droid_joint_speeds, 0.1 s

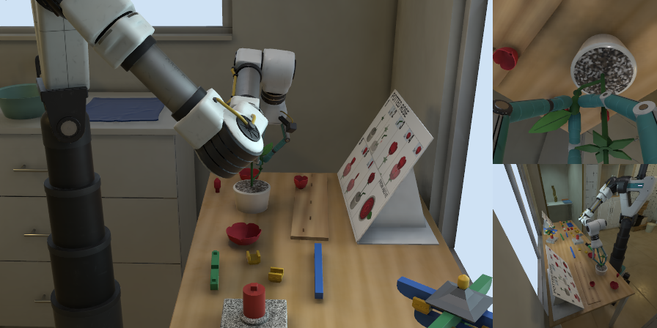R joints 37 24 -60 109 53 -83 -99, 487 61 129, 2 40 -92, -97 24 8, 9, tips 0 -10 199, 10 6 199, -10 5 200. Torso joints 477. Base. Camera -98 -1296 699, 35 86 -37, 93 -37 -1

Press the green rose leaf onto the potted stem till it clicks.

[-0.01, -0.01, -0.01, -0.02, -0.01, 0.02, 0.00, 1.00, 0.000, 0.000, 0.000, 0.000, 0.000, 0.000, 0.000, 0.000, 0.000, 0.000, 0.000, 0.000, 0.00]
